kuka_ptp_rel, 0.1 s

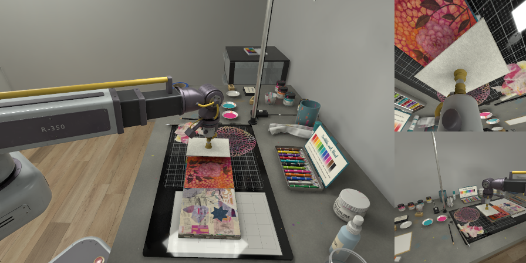R joints 28 86 42 86 0 -86 -37, 586 -283 65, 0 1 -100, -16 99 1, 0. Torso joints 560. Camera 54 -644 553, 66 51 -55, 61 -80 -1

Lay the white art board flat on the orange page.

PTP_REL {A1 1.67, A2 -0.91, A3 -2.7, A4 -2.9, A5 0.00, A6 0.91, A7 -1.67}
